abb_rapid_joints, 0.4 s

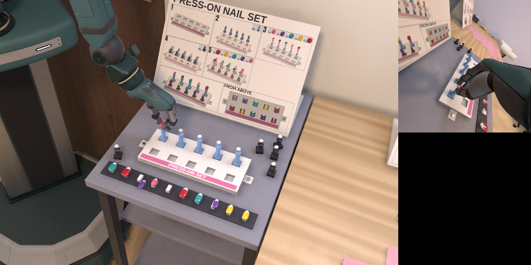R joints -40 36 133 -27 9, 393 305 64, -5 8 -100, 84 54 0, 7, tips 16 36 125, 24 57 126, 6 58 126. Torso joints 650. Base. Camera 1100 -26 828, -59 37 -72, 51 86 2
MoveAbsJ [-39.9,36.2,133.1,-26.8,9.2], vmax, fine, tool0;
g_MoveTo 6.6;
Set_thumb [15.7,35.8,125.1];
Set_index [24.4,56.8,125.9];
Set_middle [5.9,57.9,126.1];
Set_torso [650.0];
Set_base [0.0,0.0,0.0];

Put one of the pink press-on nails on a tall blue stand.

MoveAbsJ [-39.9,36.3,133.0,-26.9,9.2], vmax, fine, tool0;
g_MoveTo 16.9;
Set_thumb [15.8,29.7,125.5];
Set_index [24.5,63.1,126.0];
Set_middle [5.9,64.0,126.2];
